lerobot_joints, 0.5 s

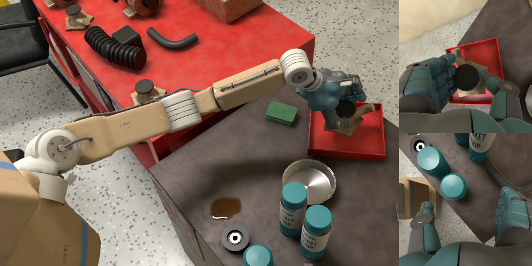R joints 59 1 73 34 -116 32, 625 10 111, -3 39 -92, 100 1 -3, 156, tips 0 -96 181, 43 93 184, 14 93 184, -14 93 184, -43 93 184. L joints 50 49 54 38 -71 63, 767 596 116, 57 14 -81, -17 -94 -28, 47, tips 0 38 179, 43 -34 183, 14 -34 183, -14 -34 183, -43 -34 183. Torso joints 363. Camera 561 -241 1136, -17 58 -80, 98 11 -13
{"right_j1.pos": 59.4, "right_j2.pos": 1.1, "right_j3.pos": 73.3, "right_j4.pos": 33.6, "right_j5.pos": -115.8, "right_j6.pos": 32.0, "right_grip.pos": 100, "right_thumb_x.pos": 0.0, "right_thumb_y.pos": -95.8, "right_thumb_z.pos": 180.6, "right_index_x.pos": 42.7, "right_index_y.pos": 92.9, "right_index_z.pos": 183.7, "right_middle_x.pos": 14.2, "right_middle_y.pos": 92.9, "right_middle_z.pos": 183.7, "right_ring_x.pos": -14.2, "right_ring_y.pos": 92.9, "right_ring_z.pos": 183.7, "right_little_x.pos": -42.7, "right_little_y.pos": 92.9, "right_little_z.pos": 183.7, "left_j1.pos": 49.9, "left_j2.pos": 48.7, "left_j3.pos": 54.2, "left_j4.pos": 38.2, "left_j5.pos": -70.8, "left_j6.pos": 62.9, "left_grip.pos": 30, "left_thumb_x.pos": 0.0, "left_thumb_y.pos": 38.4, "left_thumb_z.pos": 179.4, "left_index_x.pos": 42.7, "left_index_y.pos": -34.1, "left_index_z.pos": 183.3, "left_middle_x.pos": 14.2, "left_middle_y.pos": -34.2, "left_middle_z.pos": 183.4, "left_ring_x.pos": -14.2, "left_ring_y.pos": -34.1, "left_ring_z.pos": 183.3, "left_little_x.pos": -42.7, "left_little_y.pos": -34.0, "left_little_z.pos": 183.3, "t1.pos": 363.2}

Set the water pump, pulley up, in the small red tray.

{"right_j1.pos": 59.4, "right_j2.pos": 1.1, "right_j3.pos": 73.2, "right_j4.pos": 33.6, "right_j5.pos": -115.7, "right_j6.pos": 31.9, "right_grip.pos": 100, "right_thumb_x.pos": 0.0, "right_thumb_y.pos": -95.8, "right_thumb_z.pos": 180.6, "right_index_x.pos": 42.7, "right_index_y.pos": 92.8, "right_index_z.pos": 183.7, "right_middle_x.pos": 14.2, "right_middle_y.pos": 92.8, "right_middle_z.pos": 183.7, "right_ring_x.pos": -14.2, "right_ring_y.pos": 92.8, "right_ring_z.pos": 183.7, "right_little_x.pos": -42.7, "right_little_y.pos": 92.8, "right_little_z.pos": 183.7, "left_j1.pos": 47.8, "left_j2.pos": 46.4, "left_j3.pos": 52.0, "left_j4.pos": 37.1, "left_j5.pos": -65.4, "left_j6.pos": 62.0, "left_grip.pos": 20, "left_thumb_x.pos": 0.0, "left_thumb_y.pos": 12.6, "left_thumb_z.pos": 172.4, "left_index_x.pos": 42.7, "left_index_y.pos": -23.4, "left_index_z.pos": 181.3, "left_middle_x.pos": 14.2, "left_middle_y.pos": -22.4, "left_middle_z.pos": 180.4, "left_ring_x.pos": -14.2, "left_ring_y.pos": -21.2, "left_ring_z.pos": 179.4, "left_little_x.pos": -42.7, "left_little_y.pos": -23.3, "left_little_z.pos": 180.3, "t1.pos": 363.5}
